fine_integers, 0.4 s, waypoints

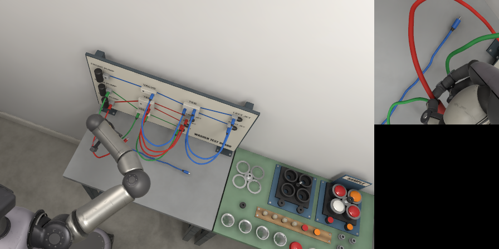R 465 -255 168, -18 -78 -60, 49 46 -74, 0, tips 14 31 90, 16 46 92, 5 38 53, -8 36 46. Base. Camera -23 -455 1443, 45 -3 -89, 15 -98 11
46456,-25466,16783,8178,26268,-13673,0,1434,3065,9010,1552,4630,9158,513,3803,5261,-818,3644,4644,0,0,0

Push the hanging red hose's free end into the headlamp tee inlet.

56653,-28012,21924,592,25020,-14606,0,1663,4429,8304,1892,3429,8357,513,3808,5257,-816,3647,4637,-7,2,0
